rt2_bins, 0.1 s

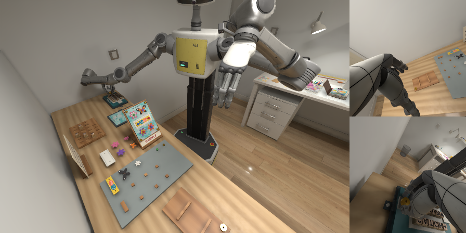R 312 -746 53, 0 0 -100, -87 50 0, 20, tips 16 32 134, 26 68 136, 6 69 135, -11 47 60. L 593 355 474, 0 0 -100, -100 0 0, 104, tips 9 10 133, 25 -112 135, 7 -113 135, -11 -113 131. Base. Camera 1017 443 712, -65 -43 -63, -52 85 -4

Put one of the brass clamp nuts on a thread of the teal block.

0 128 128 128 128 128 166 199 128 127 128 128 129 128 128 130 128 128 128 128 128 128 128 128 128 128 0 128 128 128 128 128 128 128 128 128 128 128 128 128 128 128
